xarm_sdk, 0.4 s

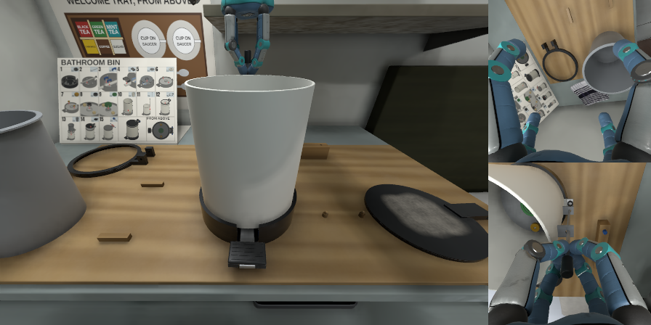R 531 -6 253, -3 -3 -100, 69 -72 0, 3, tips 0 -10 123, 9 0 123, 0 7 122, -10 0 123. L 424 270 385, 22 0 -98, -89 -42 -20, 116, tips 0 64 123, 65 0 123, 0 -65 123, -65 0 123. Base. Head 0 32. Camera 166 0 272, 85 0 -52, 0 -100 0
right.set_servo_cartesian([531.2, -6.3, 253.2, -179.9, 2.2, 43.7])
right.set_gripper_position(24)
right.move_thumb(0.0, -9.9, 122.9)
right.move_index(8.5, 0.0, 123.2)
right.move_middle(0.0, 7.0, 122.4)
right.move_ring(-10.0, 0.0, 123.0)
left.set_servo_cartesian([424.4, 269.6, 385.3, -168.6, -5.5, -65.7])
left.set_gripper_position(780)
left.move_thumb(0.0, 64.4, 122.7)
left.move_index(64.7, 0.0, 123.2)
left.move_middle(0.0, -64.7, 123.3)
left.move_ring(-64.6, 0.0, 123.3)
base.move(0.0, 0.0, 0.0)
head.move(0.0, 31.5)

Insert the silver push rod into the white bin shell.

right.set_servo_cartesian([531.3, -6.3, 254.7, -179.9, 2.2, 43.7])
right.set_gripper_position(30)
right.move_thumb(0.0, -11.5, 122.1)
right.move_index(9.0, 0.0, 121.9)
right.move_middle(0.0, 8.1, 121.4)
right.move_ring(-11.5, 0.0, 122.7)
left.set_gripper_position(782)
left.move_index(65.0, 0.0, 123.1)
left.move_middle(0.0, -65.1, 123.2)
left.move_ring(-65.0, 0.0, 123.0)
base.move(0.2, 0.0, 0.0)
